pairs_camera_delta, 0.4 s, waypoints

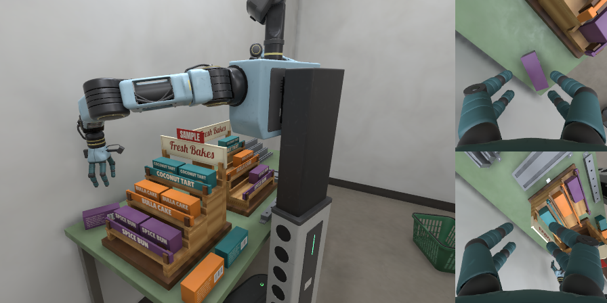R 99 -321 1248, -23 95 22, 34 29 -90, 54, tips 18 -35 131, 19 35 131, -19 34 131, -19 -35 131. L -475 105 882, 3 94 34, 15 33 -93, 57, tips 19 37 131, 19 -36 131, -19 -37 131, -19 37 131. Base. Camera 532, 0 -95 -31

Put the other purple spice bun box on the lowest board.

R: position x=+0 y=+0 z=+0 grip=+1 thumb thumb_x=+0 thumb_y=+0 thumb_z=+0 index index_x=+0 index_y=+0 index_z=+0 middle middle_x=+0 middle_y=+0 middle_z=+0 ring ring_x=+0 ring_y=+0 ring_z=+0 | L: position x=-24 y=+90 z=+13 rotation rx=-2.2 ry=-23.2 rz=-6.4 grip=+1 thumb thumb_x=+0 thumb_y=+0 thumb_z=+0 index index_x=+0 index_y=+0 index_z=+0 middle middle_x=+0 middle_y=+0 middle_z=+0 ring ring_x=+0 ring_y=+0 ring_z=+0 | base forward=+0 left=+0 turn_left=+0.0
